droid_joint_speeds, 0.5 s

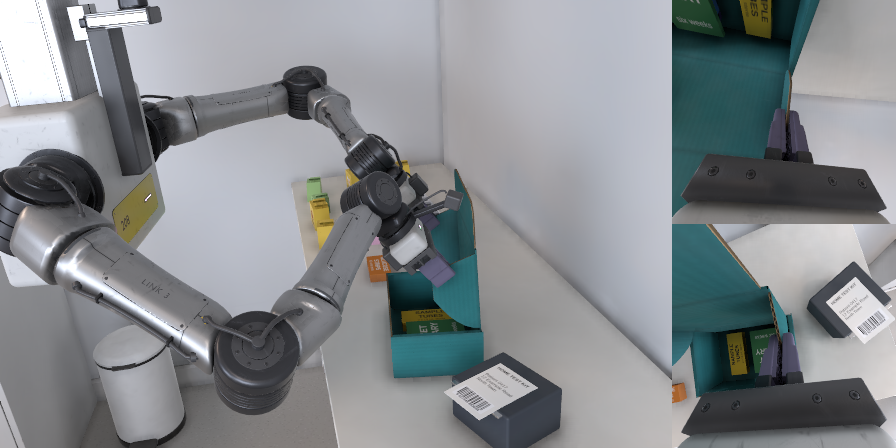R joints 58 26 -58 103 -150 92 59, 609 -111 196, 61 -1 -79, -2 -100 0, 3. L joints 95 30 -108 102 52 -64 83, 615 104 195, 61 -3 -79, 4 100 0, 3. Torso joints 347. Base. Camera 494 -984 657, -5 92 -38, 100 1 -10

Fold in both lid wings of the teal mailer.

[-0.06, 0.09, -0.21, 0.21, -0.22, -0.07, 0.33, 0.96, -0.12, 0.02, -0.05, 0.23, -0.41, -0.14, 0.41, 0.96, -0.002, 0.000, 0.000, 0.000]
